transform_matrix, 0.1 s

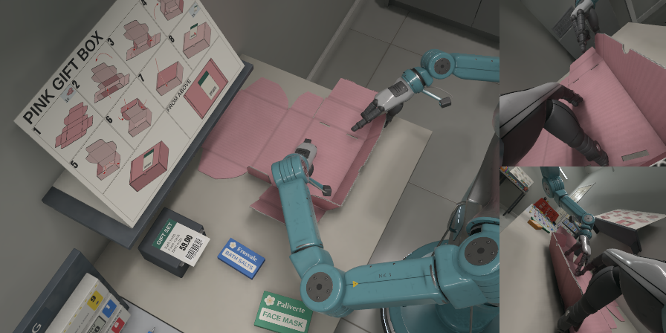R 430 -131 50, 29 45 -85, 46 71 53, 70, tips 15 -12 123, 15 103 125, 6 44 74. L 523 46 14, 2 -3 -100, -24 97 -3, 96, tips 15 13 123, 21 -105 124, 5 -105 124. Base. Camera 219 701 1377, 28 -39 -88, -87 -49 -7
right matrix: -0.841 0.457 0.289 0.430 0.541 0.712 0.448 -0.131 -0.001 0.533 -0.846 0.050; gripper: 0.070; thumb: 0.015 -0.012 0.123; index: 0.015 0.103 0.125; middle: 0.006 0.044 0.074
left matrix: -0.970 -0.243 0.015 0.523 -0.244 0.969 -0.029 0.046 -0.008 -0.031 -0.999 0.014; gripper: 0.096; thumb: 0.015 0.013 0.123; index: 0.021 -0.105 0.124; middle: 0.005 -0.105 0.124
base: 0.000 0.000 0.000

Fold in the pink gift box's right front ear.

right matrix: -0.885 0.393 0.249 0.455 0.465 0.749 0.471 -0.124 -0.001 0.533 -0.846 0.056; index: 0.016 0.106 0.124; middle: 0.006 0.044 0.075
left matrix: -0.970 -0.243 -0.001 0.521 -0.243 0.970 -0.003 0.048 0.002 -0.002 -1.000 0.002; thumb: 0.015 0.012 0.123; index: 0.021 -0.106 0.125; middle: 0.004 -0.107 0.125
